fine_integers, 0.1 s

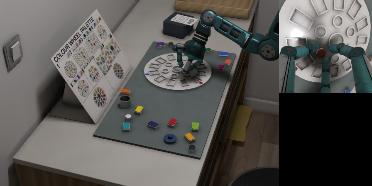R 494 -31 59, 38 -16 -91, 5 -98 19, 31, tips 0 -26 152, 15 8 149, -24 14 152. Base. Camera 104 1583 1121, 28 -76 -58, -94 -33 -3
49430,-3056,5880,29060,1205,5730,3059,0,-2599,15210,1452,838,14903,-2427,1401,15214,0,0,0

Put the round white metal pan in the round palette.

50800,560,6471,29524,386,6017,4173,0,-2988,15211,2452,1438,15203,-2527,1501,15214,6,0,0
